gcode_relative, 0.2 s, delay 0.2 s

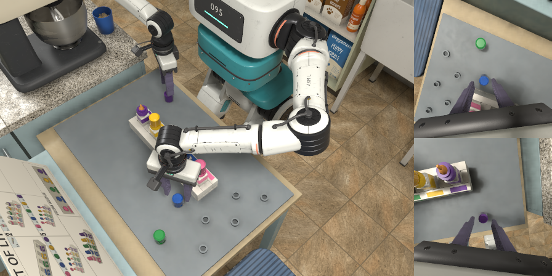R 271 -104 78, 0 0 -100, -34 -94 0, 50. L 497 238 76, 0 0 -100, 50 -87 0, 50. Base. Camera 745 640 1019, -38 -43 -82, -76 66 1

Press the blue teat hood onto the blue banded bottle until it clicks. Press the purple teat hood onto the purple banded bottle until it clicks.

T1 G91 G1 X-0.1 Y0.0 Z-4.1
T2 G91 G1 X0.4 Y-0.9 Z-3.6
